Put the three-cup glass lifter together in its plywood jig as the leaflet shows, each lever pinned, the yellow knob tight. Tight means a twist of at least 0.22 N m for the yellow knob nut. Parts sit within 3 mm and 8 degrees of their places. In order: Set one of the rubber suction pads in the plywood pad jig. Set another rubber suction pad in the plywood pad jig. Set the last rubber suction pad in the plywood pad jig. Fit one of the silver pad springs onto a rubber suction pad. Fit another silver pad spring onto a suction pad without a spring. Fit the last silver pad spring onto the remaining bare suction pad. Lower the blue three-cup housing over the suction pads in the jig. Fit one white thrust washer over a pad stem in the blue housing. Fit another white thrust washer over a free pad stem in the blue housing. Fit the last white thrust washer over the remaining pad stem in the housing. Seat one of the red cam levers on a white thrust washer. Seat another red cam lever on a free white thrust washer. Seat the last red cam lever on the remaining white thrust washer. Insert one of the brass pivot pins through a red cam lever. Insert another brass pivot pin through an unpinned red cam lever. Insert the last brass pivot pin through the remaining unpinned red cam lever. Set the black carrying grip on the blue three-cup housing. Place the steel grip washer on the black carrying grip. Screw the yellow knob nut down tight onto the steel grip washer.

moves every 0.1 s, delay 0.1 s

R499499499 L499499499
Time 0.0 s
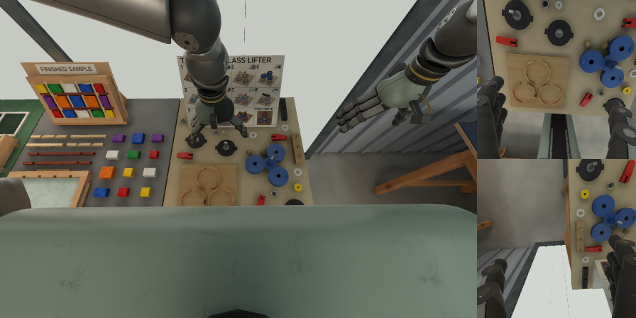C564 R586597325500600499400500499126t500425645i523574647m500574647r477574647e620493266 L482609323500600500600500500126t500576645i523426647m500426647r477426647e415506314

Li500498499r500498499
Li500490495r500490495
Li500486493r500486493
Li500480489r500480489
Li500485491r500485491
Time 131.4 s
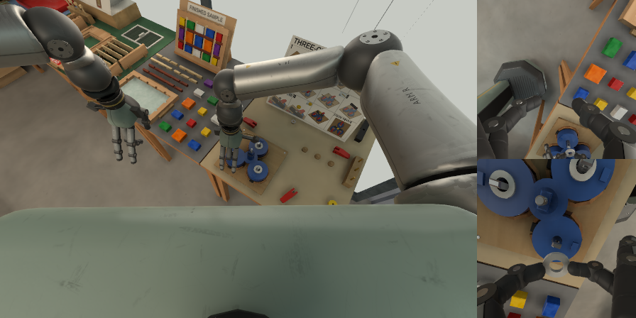C564 R491655334500600500480500402025t500478629i523586642m500520630r477582643e558554326 L419622332500600500522500598039t500529645i523398629m500473646r477398629e368524286

hold
R501501499
R501499499500500500500
hold
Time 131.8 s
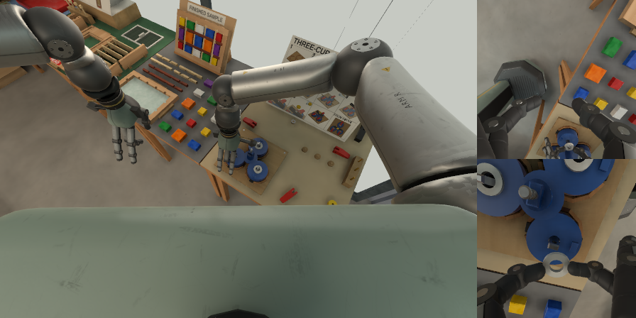C564 R489659334500600500476500403025t500478629i523586642m500520630r477582643e555557326 L419621332500600500522500598039t500529645i523398629m500473646r477398629e367524286

R503500498t500504497m500496499
R508502498501500500500
R511503498502500500500
R512503498502500500500
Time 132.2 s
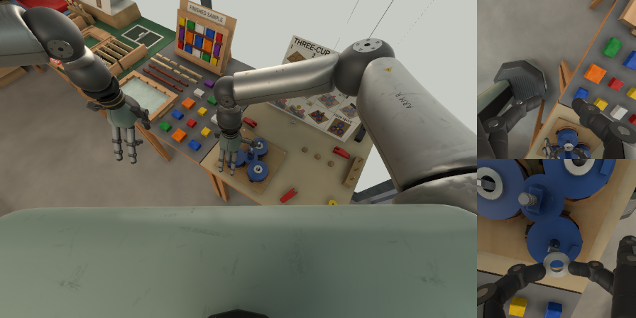C564 R491660333500600501476501403025t500479628i523586642m500521631r477582643e557557326 L419622332500600500522500598039t500529645i523398629m500473646r477398629e368524286

R509502498
hold
hold
hold
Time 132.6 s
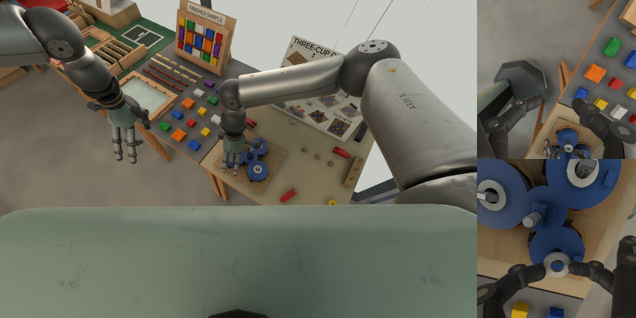C564 R493661333500600502476502403025t500479628i523586642m500521631r477582643e559557326 L419622332500600500522500598039t500529645i523398629m500473646r477398629e367524286

hold
R502499499
R503500499
hold
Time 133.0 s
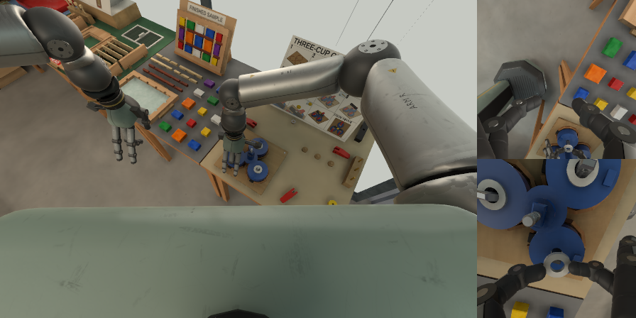C564 R494661333500600502476502403025t500479628i523586642m500521631r477582643e560557326 L419622332500600500522500598039t500529645i523398629m500473646r477398629e368524286

Rt500503499m500494497
hold
R501499499
hold
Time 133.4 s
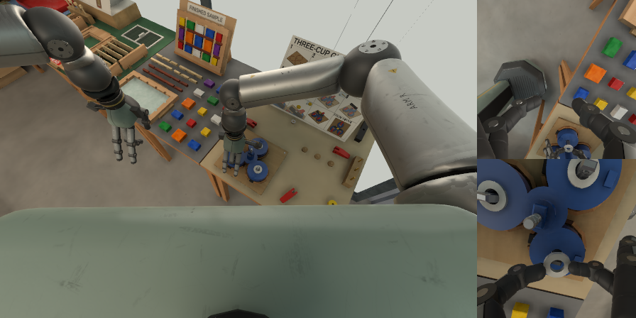C564 R494661333500600502476502403025t500479628i523586642m500521631r477582643e560558325 L419622332500600500522500598039t500529645i523398629m500473646r477398629e368524286

R501500499501500500500
R501501500
R501502499
R501504499
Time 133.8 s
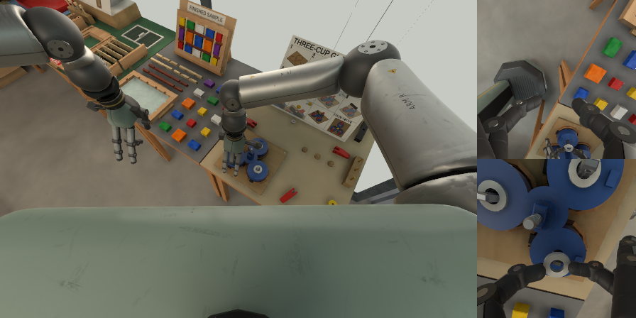C564 R494661333500600503476503403025t500478628i523586642m500521631r477582643e560558325 L419622332500600500522500598039t500529645i523398629m500473646r477398629e368524286

R501505499
R501504499
R501504499
R501504499
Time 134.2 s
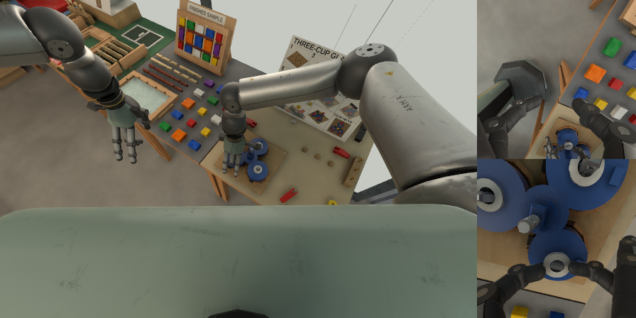C564 R494664333500600503476503403025t500478628i523586642m500521631r477582643e559559325 L419622332500600500522500598039t500529645i523398629m500473646r477398629e368524286

R501505499
R501505499
R501504499
R501504499
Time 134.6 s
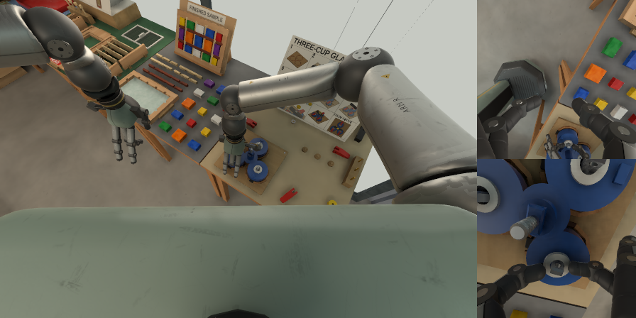C564 R494666333500600503476503403025t500478628i523586642m500521631r477582643e559560325 L419622332500600500522500598039t500529645i523398629m500473646r477398629e368524286

R501504499
R500504499
R501499499
hold
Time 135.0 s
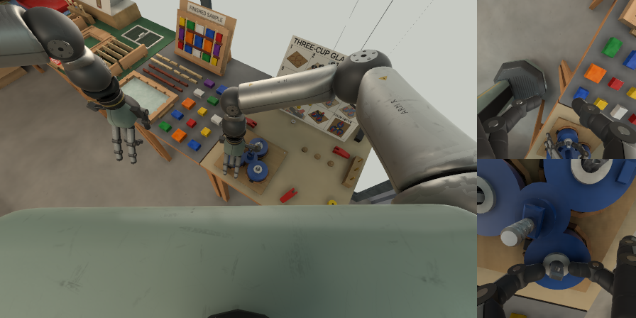C564 R494668333500600503476502403025t500478629i523586642m500521630r477582643e558562325 L419622332500600500522500598039t500529645i523398629m500473646r477398629e368524286

hold
hold
hold
hold
Rt500503499i500504497m500496499
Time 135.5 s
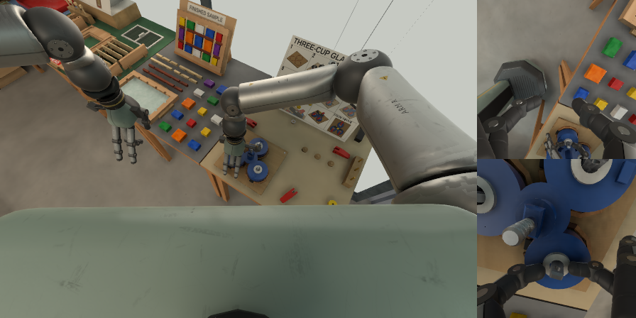C564 R494667333500600503476503403025t500478629i523586642m500521630r477582643e559561325 L419622332500600500522500598039t500529645i523398629m500473646r477398629e368524286

Rt500501500i500501499m500499500
Rt500499500i500501500m500501500
hold
Rt500498500
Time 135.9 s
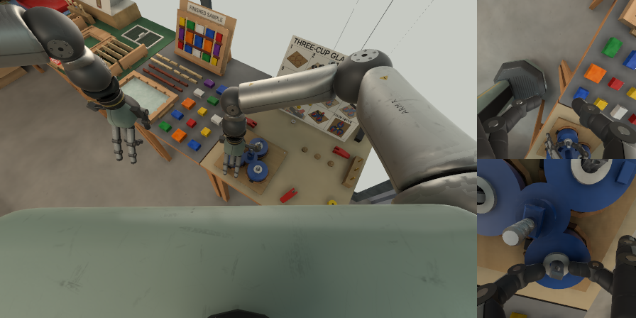C564 R494667333500600503476503403026t500478629i523585643m500521630r477582643e559561325 L419622332500600500522500598039t500529645i523398629m500473646r477398629e368524286

Rt500495500i500508495m500504500r500508495
Rt500494500i500509494m500506500r500510494
Rt500492500i500510493m500508500r500513492
Ri500508494m500508500r500511492
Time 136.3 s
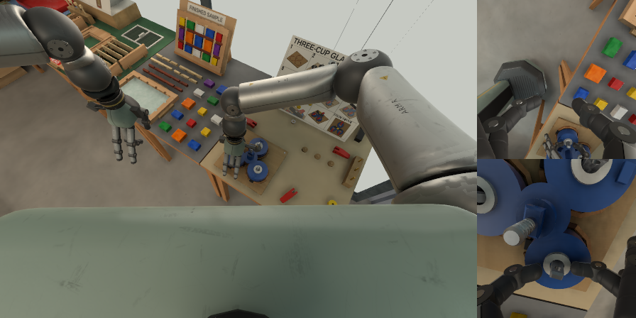C564 R494667333500600503476503403033t500473629i523593637m500524630r477590639e559561325 L419622332500600500522500598039t500529645i523398629m500473646r477398629e368524286

Rt500496500m500508501r500509493
R500499498i500504496m500508501r500507495
Ri500504496m500508501
Rm500508502r500502498
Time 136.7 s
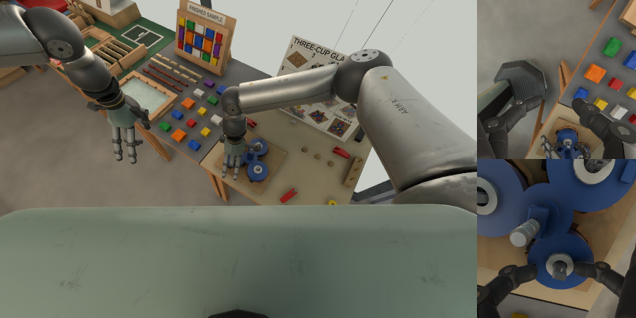C564 R494667333500600503476503403041t500469628i523598633m500528629r477602630e559561325 L419622332500600500522500598039t500529645i523398629m500473646r477398629e367524285

Rm500508502
R499497497r500502498
R500486496m500508502r500504496
R502474495m500507502r500504496
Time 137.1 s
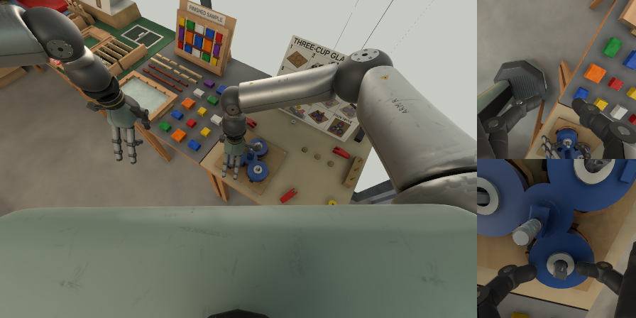C564 R494666333500600503476502403046t500468629i523598633m500532631r477600632e559561325 L419622332500600500522500598039t500529645i523398629m500473646r477398629e367524285

R511469492500498500500m500498500
R519469487499497500500m500495499e518473502
R525469483499497500500m500494499e521466501
R527469482499496500500e521464499 Le502500502
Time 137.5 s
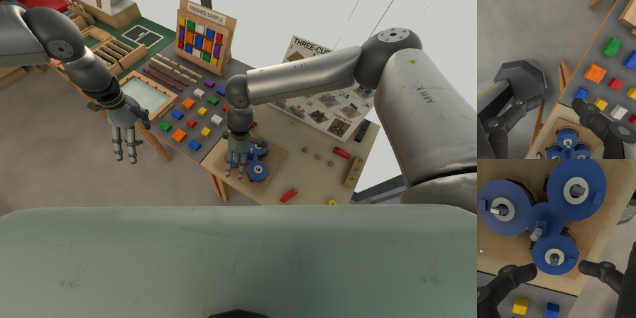C564 R498655330500600502478502402047t500468629i523598633m500533631r477600632e565553326 L419622332500600500522500598039t500529645i523398629m500473646r477398629e368524286

R530472479499495499500e526466497
R533478476498495499500e529475494
R534488476498495500500
R531496478499495500500
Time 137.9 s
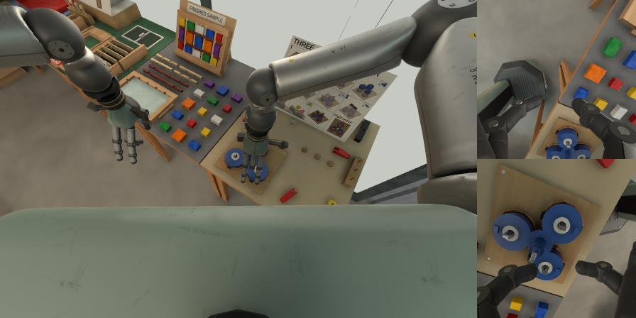C564 R512643320500600501486501401044t500468629i523598633m500530631r477600632e576539324 L419622332500600500522500598039t500529645i523398629m500473646r477398629e368523286

R524499483499496500500
R516500489
R508501494499499499500
R503500497
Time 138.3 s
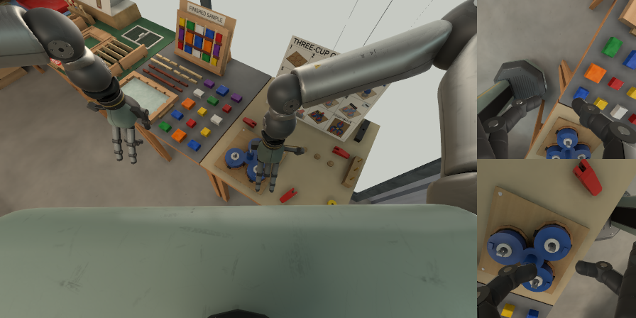C564 R521643314499600500490500400044t500468629i523598633m500530631r477600632e586538321 L418622332500600500522500598039t500529645i523398629m500473646r477398629e367524286

hold
hold
hold
Rt500495506m500505505
Rt500483515m500519514
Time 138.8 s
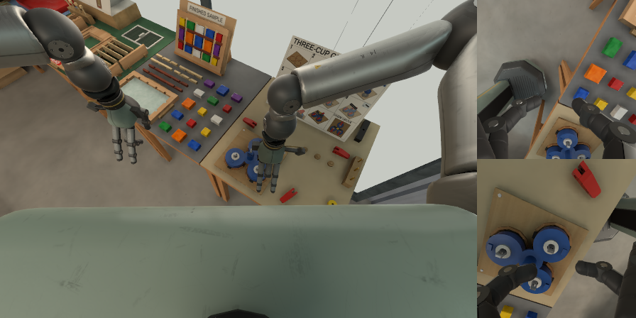C564 R521643314500600499491499400044t500468629i523598633m500530631r477600632e586538321 L419622332500600500522500598039t500529645i523398629m500473646r477398629e368524286

Rt500468517m500534516
Rt500463510m500537509
Rt500476504
Rt500484498
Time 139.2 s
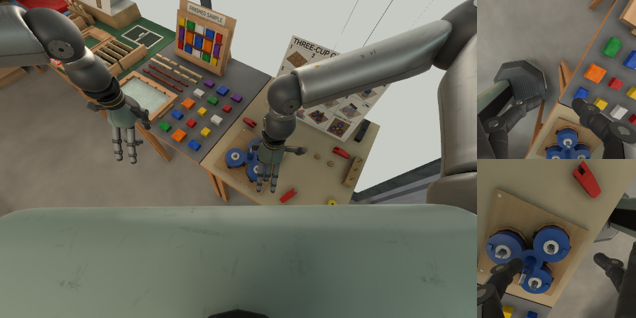C564 R521643314500600499491499400105t500440646i523598633m500563647r477600632e586538321 L419622332500600500522500598039t500529645i523398629m500473646r477398629e367524286

Rm500503500
Rt500496499
Rt500503499i500505496m500497500r500503497
R501495499t500507500m500493500
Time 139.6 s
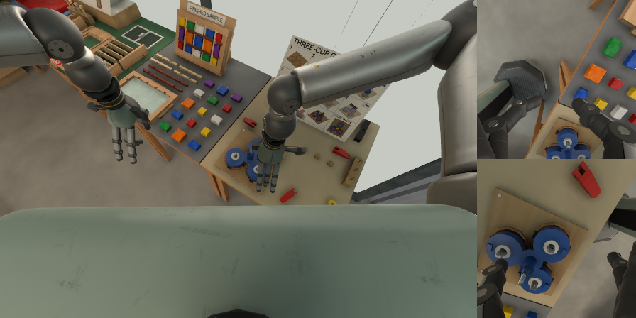C564 R521643314500600499491499400126t500425645i523598633m500574646r477600632e586538321 L419622332500600500522500598039t500529645i523398629m500473646r477398629e367524286

R503493497500498500500t500510500m500491500
R513502490500491500500t500510500m500490500
R525514482499483500500t500509500m500490500
R533522477499478500500t500507500m500490500
